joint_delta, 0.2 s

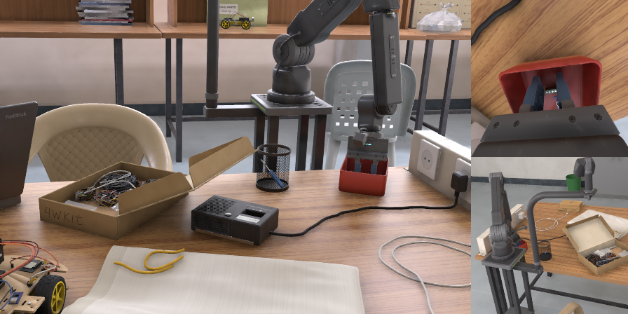R joints -26 43 126 91 -13 141, 302 102 775, 27 -13 -95, -46 -89 -2, 24. Camera 1523 -513 1249, -93 22 -31, 22 98 3

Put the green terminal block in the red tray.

R500500500500500500511
